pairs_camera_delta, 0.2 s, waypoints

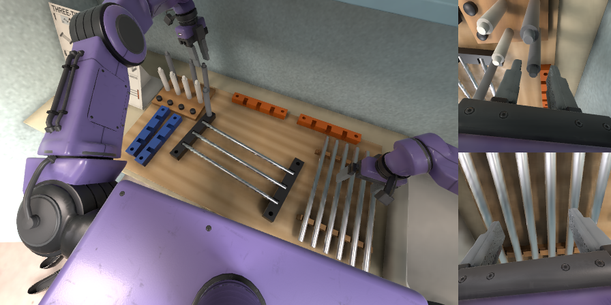R 402 96 566, 0 44 90, -94 -31 15, 94. L -105 -349 677, 20 57 80, 64 -69 34, 38. Base. Head 20 64. Camera 635, 0 -44 -90

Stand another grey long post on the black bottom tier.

R: position x=+0 y=+0 z=+0 | L: position x=+1 y=+3 z=+3 | base forward=+0 left=+0 turn_left=+0.0
